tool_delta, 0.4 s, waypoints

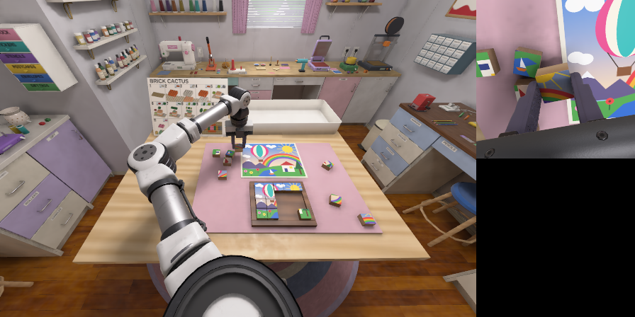R 2 490 573, -1 100 0, 99 1 10, 35. Base. Camera 577, 0 71 71, 100 0 0

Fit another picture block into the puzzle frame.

R369607499500499506495 B500500500
